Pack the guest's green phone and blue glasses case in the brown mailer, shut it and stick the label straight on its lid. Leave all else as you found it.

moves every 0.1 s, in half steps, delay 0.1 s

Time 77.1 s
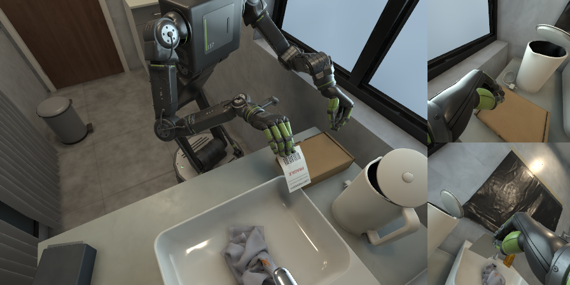C550 R554620344538546419519411459000t515539624i521550625m504550625r488547622l473549609e461652397 L605641378480582447406498533000t515457624i521446626m504449625r488444621l473446609e589631482

R574520564499500498500e571508534 L540542452522530497500
R570524561499502498500e564496517 L538540455522528497500
R570528561e564492517 L521524474513516498500
R569530560497502499500e565494529 L504504492
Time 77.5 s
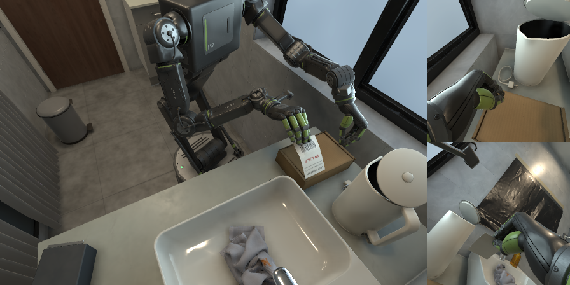C550 R571626358537545419518411459000t515539624i521550625m504550625r488547622l473549609e476652403 L613650368471589466414492551000t515457624i521446626m504449625r488444621l473446609e589621472

R567536561e562496538 L498498501
R565540560
R559540552e556488533
R552540545500500500500e551480514
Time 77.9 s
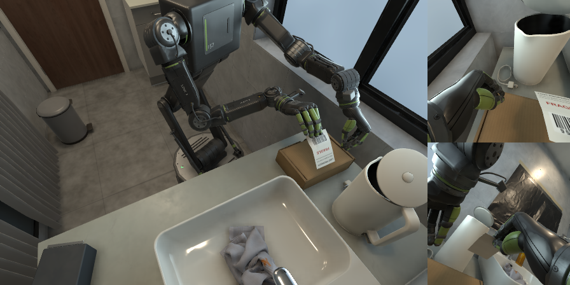C550 R586634370536544418518410460000t515539624i521550625m504550625r488547622l473549609e489651411 L613651368472590466415492552000t515457624i521446626m504449625r488444621l473446609e589621472

R533526528e536480500
R514514514e521486495
R503504505
hold
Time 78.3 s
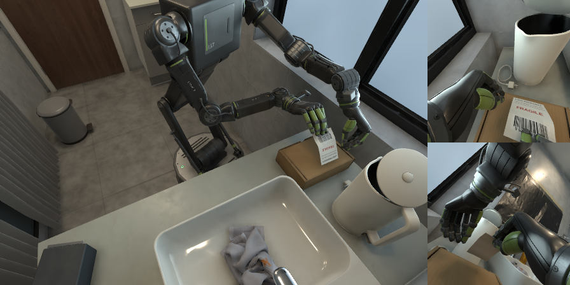C550 R592640376536544418518410460000t515539624i521550625m504550625r488547622l473549609e494647411 L613651368472590466415492551000t515457624i521446626m504449625r488444621l473446609e589621472

hold
Ri499491496m501497499
hold
hold
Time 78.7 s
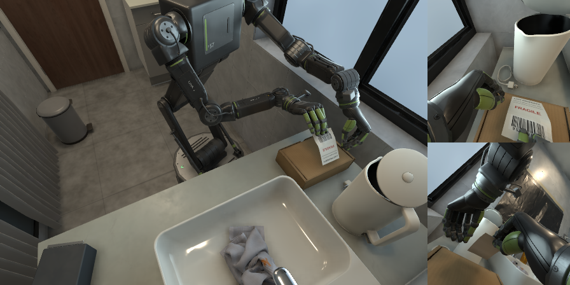C550 R593640376536544418518410460000t515539624i521549625m504551625r488547622l473549609e494647411 L613651368472590466415492551000t515457624i521446626m504449625r488444621l473446609e589621472

R494498499
R494500499
hold
hold
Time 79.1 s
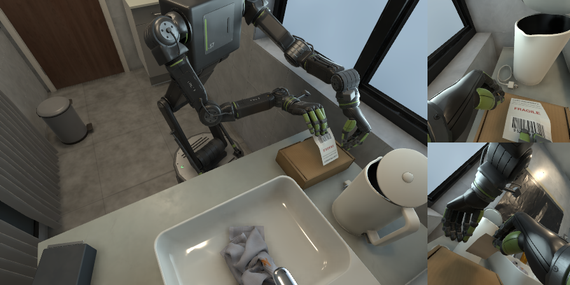C550 R592640375536544418518410460000t515539624i521549625m505551626r488547622l473549609e494648411 L613651368472590466415492551000t515457624i521446626m504449625r488444621l473446609e589621472

hold
R497514502502508496500e513492501
R497528502503512493500e523488502
R497530502501510494500e518490502
